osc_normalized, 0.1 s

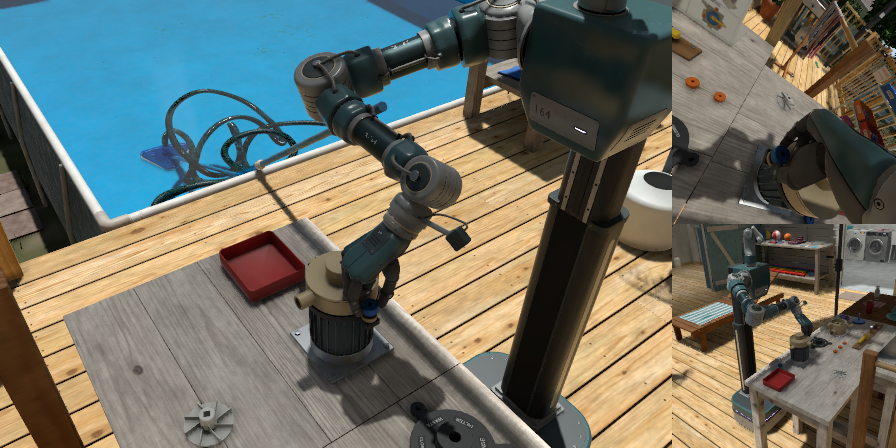R 484 6 164, 0 0 -100, 99 -14 0, 14, tips 15 26 124, 15 66 125, 6 43 74, -10 40 66, -21 39 59. Base. Camera 908 528 856, -44 -65 -62, -82 57 0

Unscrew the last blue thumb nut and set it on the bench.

[0.000, 0.000, 0.000, 0.000, 0.000, 0.000, 0.79, 0.000, 0.009, 0.000, 0.000, 0.019, 0.002, 0.000, 0.000, 0.000, 0.000, 0.000, 0.000, 0.000, 0.000, 0.000, 0.000, 0.000, 0.000]
